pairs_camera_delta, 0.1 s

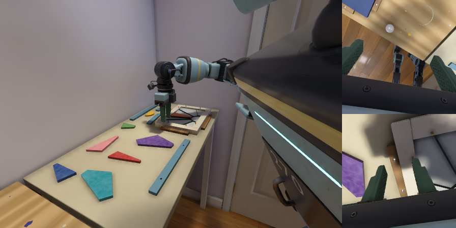R -23 14 698, 1 93 36, 41 -34 85, 41. L -217 60 30, 1 93 37, 9 -37 92, 110. Base. Camera 336, -1 -93 -37

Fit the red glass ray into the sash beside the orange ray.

R: position x=-35 y=+20 z=-48 rotation rx=-0.4 ry=-0.7 rz=-0.1 | L: position x=+0 y=+0 z=+0 | base forward=+0 left=+0 turn_left=+0.0
